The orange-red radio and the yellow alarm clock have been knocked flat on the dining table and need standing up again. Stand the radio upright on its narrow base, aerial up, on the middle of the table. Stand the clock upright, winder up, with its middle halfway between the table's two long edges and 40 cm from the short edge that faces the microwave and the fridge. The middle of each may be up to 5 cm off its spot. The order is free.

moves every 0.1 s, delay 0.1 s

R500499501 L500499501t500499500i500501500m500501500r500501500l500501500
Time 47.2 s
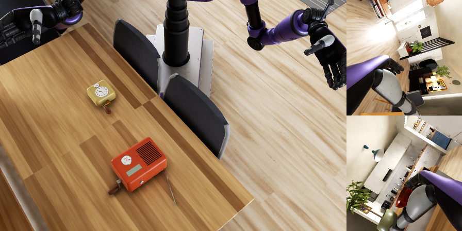C558 R339734489491486401400499509168t526482716i537682718m507683719r478684713l451681680e332831625 L669763479448485416422467554168t526518716i537318718m507317719r478316713l451319680e639861621

L493498501499502499500t500491501i500509501m500509500r500509500l500507504
L482497501499505497500t500488501i500515501m500512500r500512500l500508504
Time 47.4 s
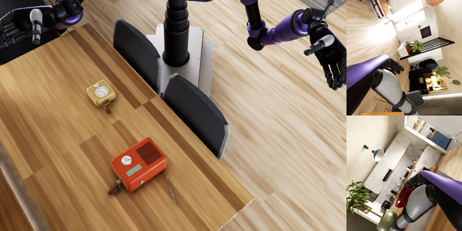C558 R339734489491486401400499509168t526482716i537682718m507683719r478684713l451681680e332831625 L669763479448485416423467554168t526517717i537319719m507318719r478317713l451321681e639861621

R500499502 L471495500499508495500t500492501i500512500m500512500r500512500
L463494499498510493500t500494500i500504500m500505500r500505500l501504502
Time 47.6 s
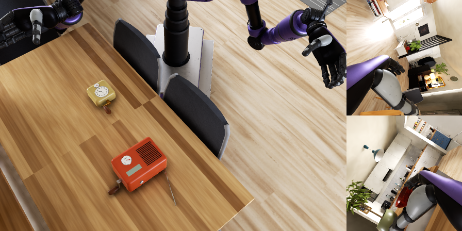C558 R339734489491487401400499509168t526482716i537682718m507683719r478684713l451681680e332831625 L664763479443486419424470558152t527508717i537331720m507327719r478327713l452329685e640861622

L456494499498512492500t500495500i500501500m500505500r500505500l500501500
L452493500498514491500t500494501i500503501m500501500r500503500
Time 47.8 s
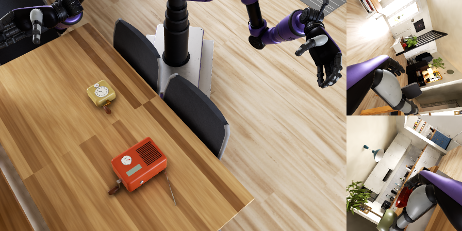C558 R339734489491486401400499509168t526482716i537682718m507683719r478684713l451681680e332831625 L655762478436488424428475564147t527505718i537333719m507331719r478330713l452331686e642860623

L449492500498514491500t500499500i500501500m500502500
L448492499498514491500m500501500
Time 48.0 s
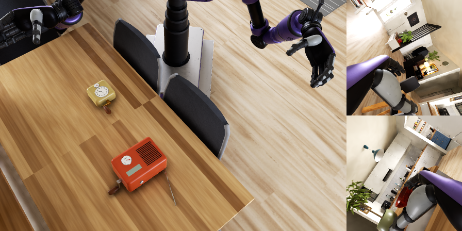C558 R339734489491486401400499509168t526482716i537682718m507683719r478684713l451681680e332831625 L643760478428492431433481572141t527501718i537335720m507333719r478333713l452332686e645859623

L448492499497514491500
L448491499497515491500e517490479
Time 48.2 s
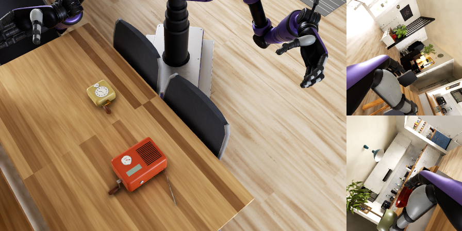C558 R339734489491487401400499509168t526482716i537682718m507683719r478684713l451681680e332831625 L631759478421496439440486579142t527502718i537334720m507333719r478333713l452332686e648857622

L448491499498515491500e518488474
L448491498498514491500
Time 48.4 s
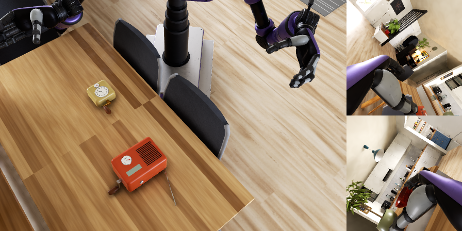C558 R339734489491487401400499509168t526482716i537682718m507683719r478684713l451681680e332831625 L619758478415500448448492585142t527502718i537334719m507333719r478333713l452332686e651856619

L448491499497514491500
L448491499498514490500
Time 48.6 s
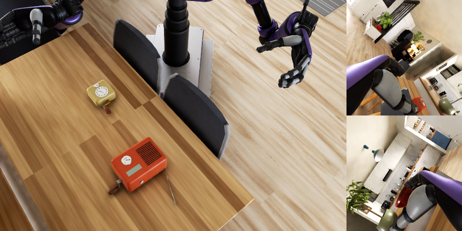C558 R339734489491487401400499509168t526482716i537682718m507683719r478684713l451681680e332831625 L607757478410505458457496590142t527502718i537334719m507333719r478333713l452332686e655853614

L447491498498514491500e516481461
L447490498497513491500e512481458
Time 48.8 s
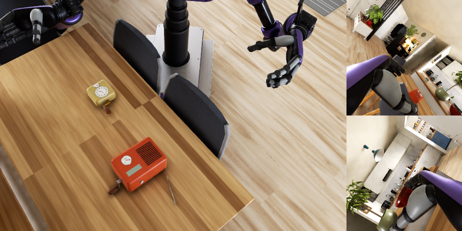C558 R339734489491487401400499509168t526482716i537682718m507683719r478684713l451681680e332831625 L596756477406512468468501595142t527502718i537334719m507333719r478333713l452332686e660849608

L447491498497513491500e510479456
L447491499498512491500e507477453
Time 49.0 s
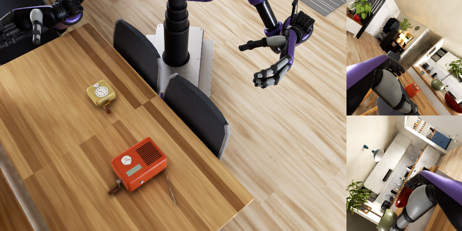C558 R339734489491487401400499509168t526482716i537682718m507683719r478684713l451681680e332831625 L583754477404517478479504598142t527502718i537334719m507333719r478333713l452332686e663845599

L447490498497512491500e502476451
L446490498497512491500e498475449
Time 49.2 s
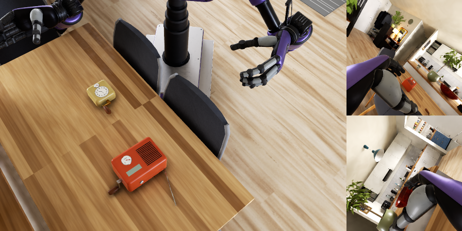C558 R339734489491487401400499509168t526482716i537682718m507683719r478684713l451681680e332831625 L572753477404524489490507599142t527502718i537334719m507334719r478333713l452332686e666839590

L450491498497511492500e493477451
L456491499497509493500e489480456
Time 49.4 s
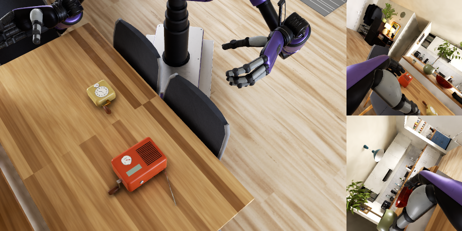C558 R339734489491487401400499509168t526482716i537682718m507683719r478684713l451681680e332831625 L560752477405531499502509600142t527502718i537334719m507334719r478333713l452332686e666833579

L464492500497506494500e487485465
L472493500498504496500
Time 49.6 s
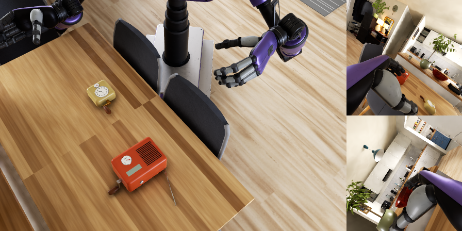C558 R339734489491487401400499509168t526482716i537682718m507683719r478684713l451681680e332831625 L551751477407536507511510599142t527502718i537334719m507334719r478333713l452332686e665828569

L483496500498501498500
L494498500499499500500
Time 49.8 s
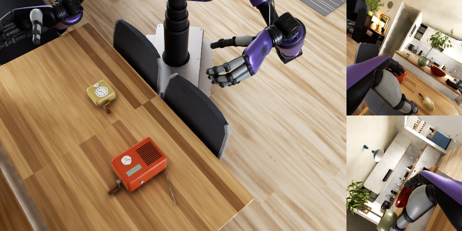C558 R339734489491487401400499509168t526482716i537682718m507683719r478684713l451681680e332831625 L545750477409539510515510598142t527502718i537334719m507334719r478333713l452332686e663824563

hold
hold
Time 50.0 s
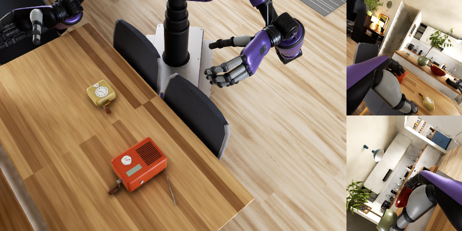C558 R339734489491487401400499509168t526482716i537682718m507683719r478684713l451681680e332831625 L545750477409539510515510598142t527502718i537334719m507334719r478333713l452332686e663824561

L500498501
hold
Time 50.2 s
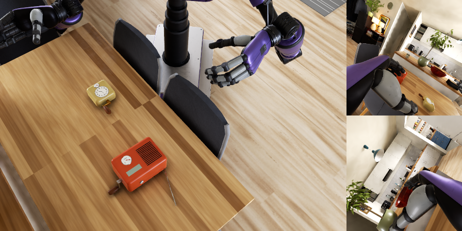C558 R339734489491487401400499509168t526482716i537682718m507683719r478684713l451681680e332831625 L545750477408539508514511598142t527502718i537334719m507334719r478333713l452332686e663824562

hold
L500497502
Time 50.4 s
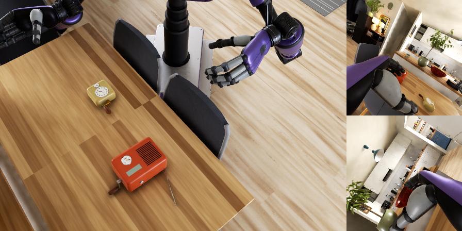C558 R339734489491486401400499509168t526482716i537682718m507683719r478684713l451681680e332831625 L545750477408539508514511598142t527502718i537334719m507334719r478333713l452332686e663824562

hold
hold
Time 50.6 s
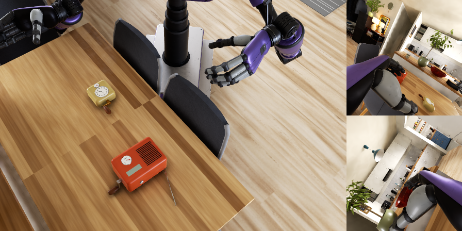C558 R339734489491486401400499509168t526482716i537682718m507683719r478684713l451681680e332831625 L545750477408539508514511598142t527502718i537334719m507334719r478333713l452332686e663824562

hold
hold
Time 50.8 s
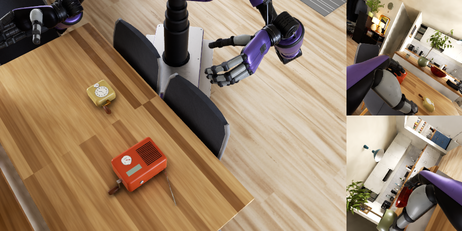C558 R339734489491486401400499509168t526482716i537682718m507683719r478684713l451681680e332831625 L544750477408539508514511598142t527502718i537334719m507334719r478333713l452332686e663824562

L499499501
L496500500500501500500
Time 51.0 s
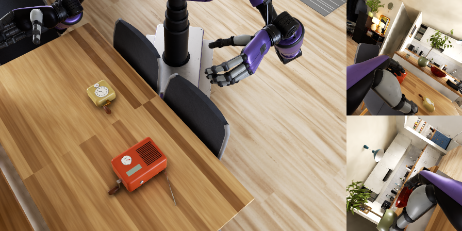C558 R339734489491486401400499509168t526482716i537682718m507683719r478684713l451681680e332831625 L544750477408539508514511598142t527502718i537334719m507334719r478333713l452332686e663824562

L492500498500502500500
L487501496500503501500
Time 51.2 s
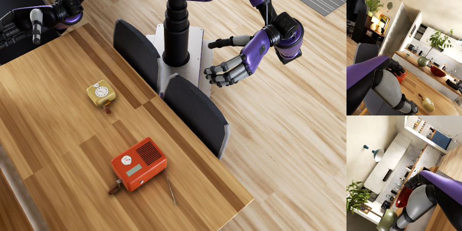C558 R339734489491487401400499509168t526482716i537682718m507683719r478684713l451681680e332831625 L543750477408539509515511598142t527502718i537334719m507334719r478333713l452332686e662824561

L482502495500504501500
L477503495501505501500
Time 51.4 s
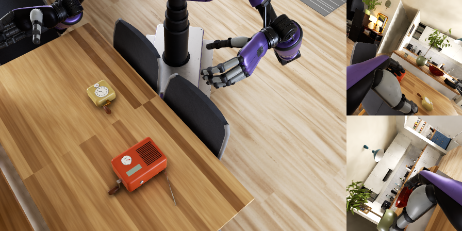C558 R339734489491487401400499509168t526482716i537682718m507683719r478684713l451681680e332831625 L540750476409538512518511598142t527502718i537334719m507334719r478333713l452332686e660824559

L472503494501505501500e482497482
L467504493501506500500e481496481
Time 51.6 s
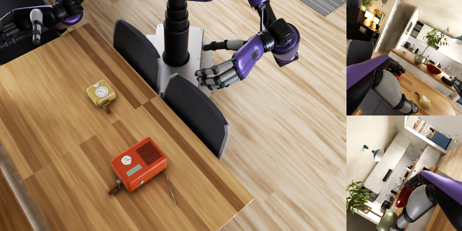C558 R339734489491487401400499509168t526482716i537682718m507683719r478684713l451681680e332831625 L535751474409538517523510597142t527502718i537334719m507334719r478333713l452332686e657824556

L463505493500506500500e477496480
L459505493500506501500e475496479
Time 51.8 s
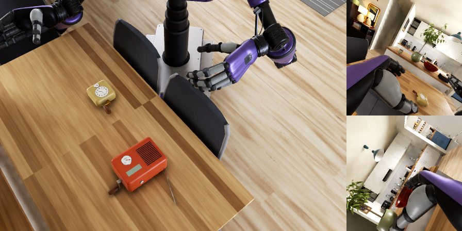C558 R339734489491487401400499509168t526482716i537682718m507683719r478684713l451681680e332831625 L527753473411538524529509595142t527502718i537334719m507334719r478333713l452332686e654822552

L454506495500507501500e473496478
L449508495500507500500e470493477
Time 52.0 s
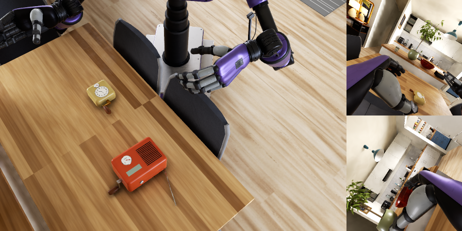C558 R339734489491487401400499509168t526482716i537682718m507683719r478684713l451681680e332831625 L518754472412538530536508593142t527502718i537334719m507334719r478333713l452332686e649820547

L445508497500507499500e469491477
L442509499500506499500e468489477
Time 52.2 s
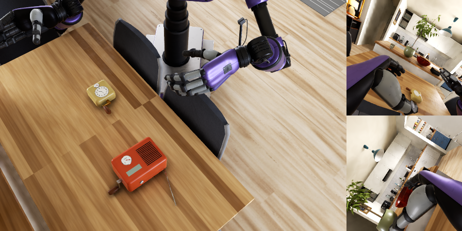C558 R339734489491487401400499509168t526482716i537682718m507683719r478684713l451681680e332831625 L507756471416538537543508590142t527502718i537334719m507334719r478333713l452332686e643818541

L440511501499506498500e468488478
L438514503498506497500e468486478
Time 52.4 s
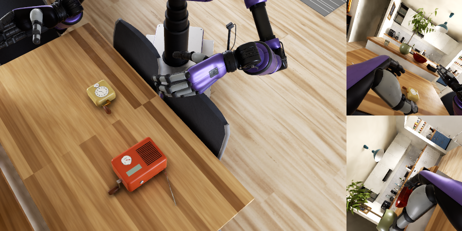C558 R339734489491487401400499509168t526482716i537682718m507683719r478684713l451681680e332831625 L494758471419539544550506586142t527502718i537334719m507334719r478333713l452332686e636815535

L438515505498506497500e467484478
L438517506498505496500e468483480
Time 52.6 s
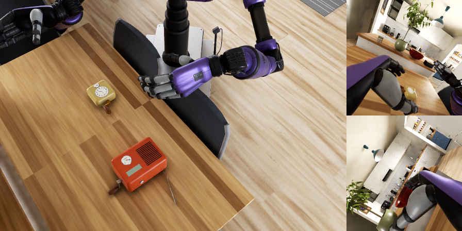C558 R339734489491487401400499509168t526482716i537682718m507683719r478684713l451681680e332831625 L481762472424542551558506581142t527502718i537334719m507334719r478333713l452332686e629811530

L439518507497504495500e468480481
L441520509496504495500e469479482
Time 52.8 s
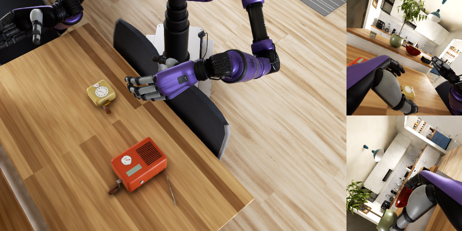C558 R339734489491487401400499509168t526482716i537682718m507683719r478684713l451681680e332831625 L468766473430544556564504577142t527502718i537334719m507334719r478333713l452332686e621806524

L445521510495503494500e470478484
L449524508495502494500e471477485
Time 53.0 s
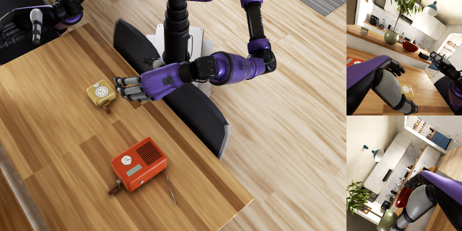C558 R339734489491487401400499509168t526482716i537682718m507683719r478684713l451681680e332831625 L456771476436548559569503572142t527502718i537334719m507334719r478333713l452332686e614800520

L453523508494502494500e473476487
L457525507494502493500e473476488
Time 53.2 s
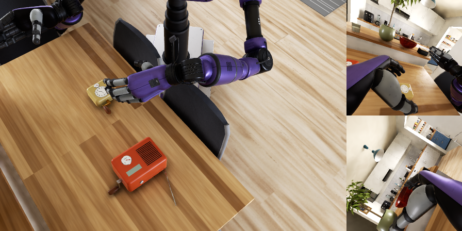C558 R339734489491487401400499509168t526482716i537682718m507683719r478684713l451681680e332831625 L446776477441553561573502569142t527502718i537334719m507334719r478333713l452332686e607795516

L461525505493501493500e475476490
L466524504493500494500e477478492
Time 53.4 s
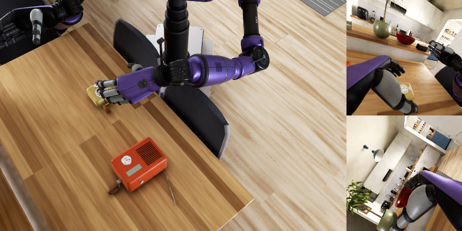C558 R339734489491487401400499509168t526482716i537682718m507683719r478684713l451681680e332831625 L437782478447558562576500565142t527502718i537334719m507334719r478333713l452332686e601788513

L471522502493500494500e479479494
L476521501493499494500e480480494
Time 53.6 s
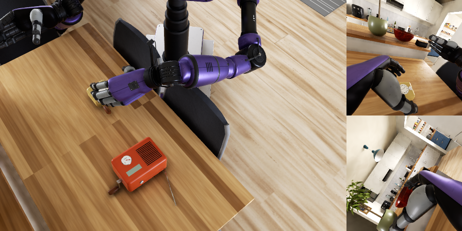C558 R339734489491487401400499509168t526482716i537682718m507683719r478684713l451681680e332831625 L430788479452563561578499563142t527502718i537334719m507334719r478333713l452332686e595783511

L480519499493499494500e482481496
L484517498493499495500e483483497
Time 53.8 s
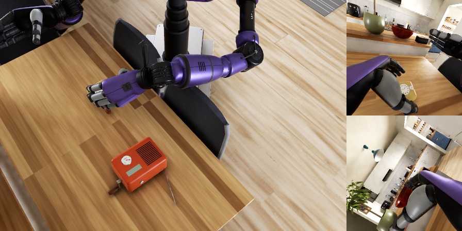C558 R339734489491487401400499509168t526482716i537682718m507683719r478684713l451681680e332831625 L425793478456567559579498562142t527502718i537334719m507334719r478333713l452332686e590778510

L487514498493500496500e485486498
L490512497494499496500e487489499
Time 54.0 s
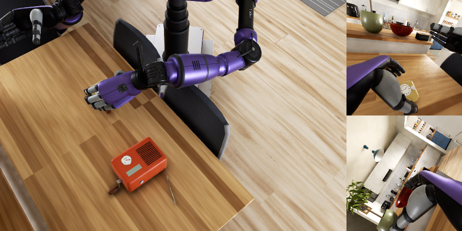C558 R339734489491486401400499509168t526482716i537682718m507683719r478684713l451681680e332831625 L422797478459571557580497560142t527502718i537334719m507334719r478333713l452332686e587773509

L493509496495499497500e489492500
L495506498496499498500e490494500
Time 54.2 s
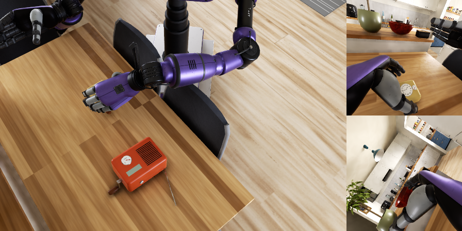C558 R339734489491487401400499509168t526482716i537682718m507683719r478684713l451681680e332831625 L420800477462574555580496560142t527502718i537334719m507334719r478333713l452332686e584770508

L497504499496499499500e492498500
hold
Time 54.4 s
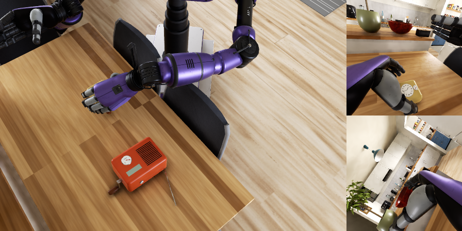C558 R339734489491486401400499509168t526482716i537682718m507683719r478684713l451681680e332831625 L419801476463576554580496560142t527502718i537334719m507334719r478333713l452332686e583768508

hold
hold
